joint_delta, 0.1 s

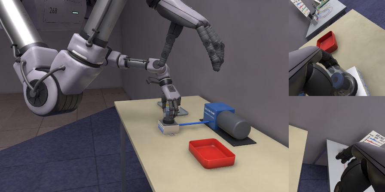R joints 31 14 122 -164 115 -172, 505 -196 1279, 0 0 -100, 100 0 0, 96, tips 15 -12 123, 26 105 124, 5 106 125, -16 106 122, -40 102 103. L joints -13 36 102 62 -61 -51, 374 374 945, 0 2 -100, -64 77 2, 61, tips 15 -9 125, 24 -85 125, 5 -85 126, -11 -40 66, -27 -38 59. Torso joints 667. Base. Camera 548 -719 1354, -25 93 -28, 96 27 1

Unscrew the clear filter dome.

R500501500502500501500 L608484404586291212501t499500500i500500500m500500500r500500500l500499500 B500500500
